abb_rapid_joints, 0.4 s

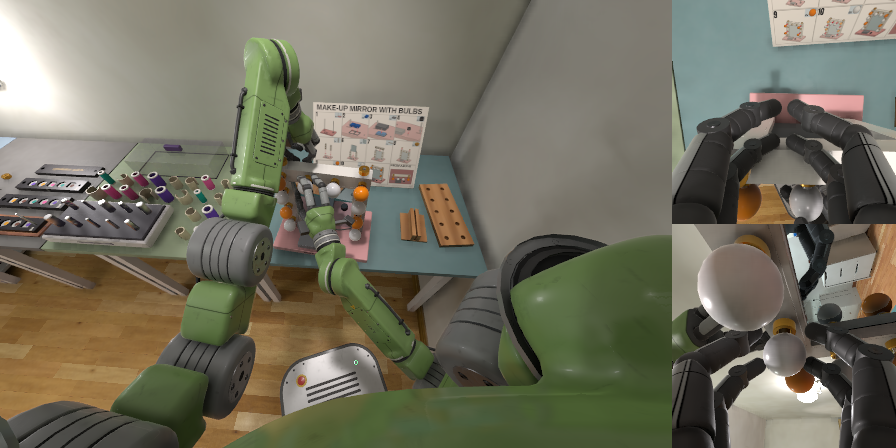R joints -32 -30 27 120 113 37 53, 526 -58 1038, 99 8 13, 11 23 -97, 37, tips 19 -27 147, 18 27 147, -18 26 147, -18 -26 147. L joints -26 34 71 20 130 134 -139, 623 -70 1069, 31 -15 -94, -43 -90 0, 4, tips 19 10 146, 18 -10 146, -18 -11 147, -18 10 146. Torso joints 629. Base. Camera 104 -21 1465, 55 -15 -82, -27 -96 0
T_ROB_R: MoveAbsJ [-31.6,-30.5,27.1,120.3,112.5,37.0,53.0], vmax, fine, tool0;
T_ROB_R: g_MoveTo 37.3;
T_ROB_R: Set_thumb [18.8,-26.6,147.0];
T_ROB_R: Set_index [18.4,26.7,146.6];
T_ROB_R: Set_middle [-18.4,26.4,146.9];
T_ROB_R: Set_ring [-18.4,-26.3,146.8];
T_ROB_L: MoveAbsJ [-26.5,34.5,71.2,20.3,129.8,134.1,-139.1], vmax, fine, tool0;
T_ROB_L: g_MoveTo 4.4;
T_ROB_L: Set_thumb [18.5,10.3,146.3];
T_ROB_L: Set_index [18.4,-10.2,146.3];
T_ROB_L: Set_middle [-18.4,-11.2,146.8];
T_ROB_L: Set_ring [-18.4,10.0,146.2];
Set_torso [628.6];
Set_base [0.0,0.0,0.0];

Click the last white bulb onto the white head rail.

T_ROB_R: MoveAbsJ [-36.5,-35.5,25.6,125.8,106.5,42.1,55.9], vmax, fine, tool0;
T_ROB_R: g_MoveTo 38.4;
T_ROB_R: Set_thumb [18.5,-27.3,146.7];
T_ROB_R: Set_index [18.4,27.5,146.7];
T_ROB_R: Set_ring [-18.4,-27.5,147.0];
T_ROB_L: MoveAbsJ [-25.7,39.5,69.7,17.4,129.3,135.4,-140.7], vmax, fine, tool0;
T_ROB_L: g_MoveTo 11.4;
T_ROB_L: Set_thumb [18.5,16.3,146.3];
T_ROB_L: Set_index [18.4,-16.2,146.3];
T_ROB_L: Set_middle [-18.4,-17.0,146.7];
T_ROB_L: Set_ring [-18.4,16.5,146.2];
